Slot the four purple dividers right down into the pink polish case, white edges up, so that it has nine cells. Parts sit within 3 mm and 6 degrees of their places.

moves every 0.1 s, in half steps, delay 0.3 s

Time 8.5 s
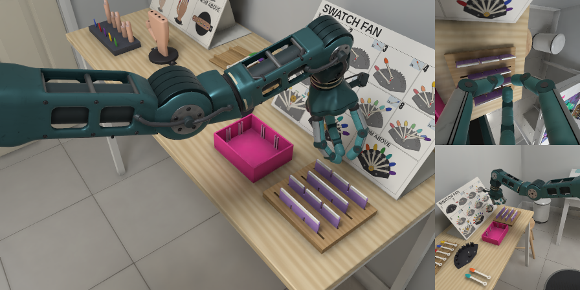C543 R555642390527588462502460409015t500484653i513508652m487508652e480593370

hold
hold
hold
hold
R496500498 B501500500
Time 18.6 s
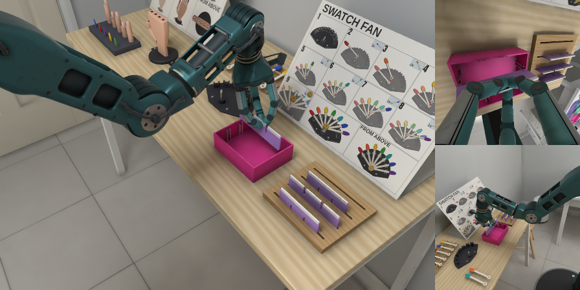C543 R519651428521591464507462408000t500494652i506503652m491505653e460608390

R499512502494500495500
R498516504493500496500
R496518503495500497500
R496524503497500496500
R497528501
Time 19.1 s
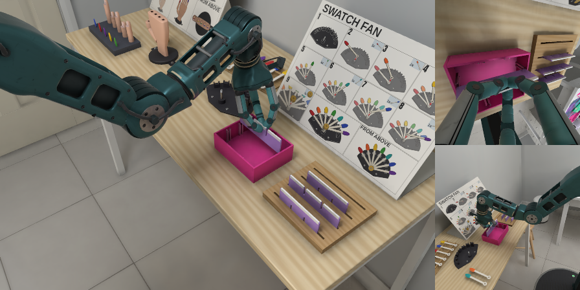C543 R519653427523589461506459409000t500494652i506503652m491505653e459608390

R500530500
R500528500
R500522500
R500514500
hold
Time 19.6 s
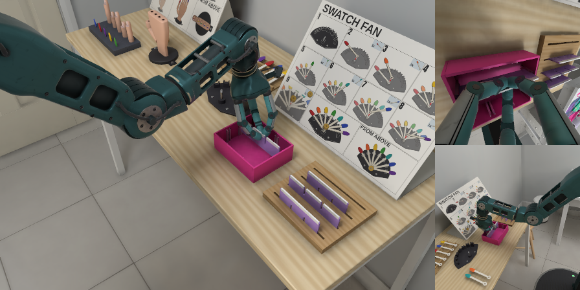C543 R518660428524588459505457410000t500494652i506503652m491505653e458609390

hold
R500500500
hold
Rt500514492i483490488m520488487
Rt500505497i494496496m507496496
Rt500499500i501500500m499500500
Rt500499500
Rt500498500i501501500m499501500
